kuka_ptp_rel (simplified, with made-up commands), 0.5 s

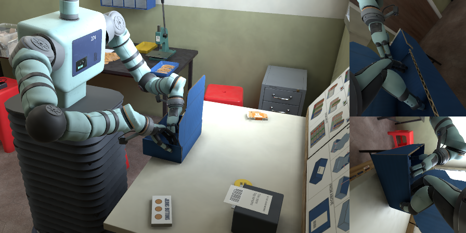R joints 64 61 -83 122 21 -40 23, 467 -96 829, 67 -2 -74, 5 100 2, 15, tips 10 23 103, 17 50 103, 3 52 102. L joints 30 19 -30 108 70 -91 -8, 434 26 792, 17 1 -99, -19 98 -3, 81, tips 12 12 102, 18 -89 104, 3 -89 105. Torso joints 221. Base. Camera 802 -1000 1462, -30 83 -47, 94 35 2

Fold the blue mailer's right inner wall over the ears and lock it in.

R: PTP_REL {A1 11.88, A2 -7.08, A3 -9.07, A4 -0.96, A5 17.15, A6 -19.28, A7 -2.17}
R: GRIP(26.9)
R: SET_thumb({thumb_x -1.2, thumb_y -19.6, thumb_z 6.1})
R: SET_index({index_x 0.7, index_y 11.2, index_z 3.3})
R: SET_middle({middle_x 0.0, middle_y 5.9, middle_z 2.3})
L: PTP_REL {A1 0.01, A2 -0.17, A3 -0.17, A4 -0.12, A5 -0.27, A6 0.02, A7 0.07}
L: GRIP(73.2)
L: SET_middle({middle_x 0.9, middle_y -1.0, middle_z 0.2})
SET_base({forward 0.1, left 0.3, turn_left 0.03})
